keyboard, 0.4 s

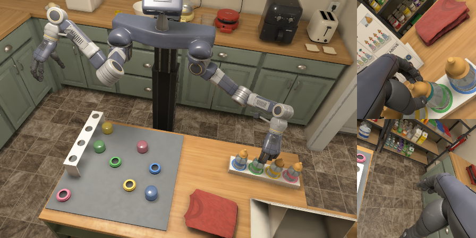R -512 708 905, 0 100 0, -57 0 -82, 96, tips 15 -12 123, 21 106 124, 4 106 125, -13 107 122, -28 104 102. L 460 970 682, 0 100 0, 35 0 94, 26, tips 15 -25 125, 23 -65 126, 6 -66 126, -10 -41 64, -22 -40 59. Base. Camera 1113, 5 73 68, 100 -7 0

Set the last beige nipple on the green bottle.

L> f6 x3
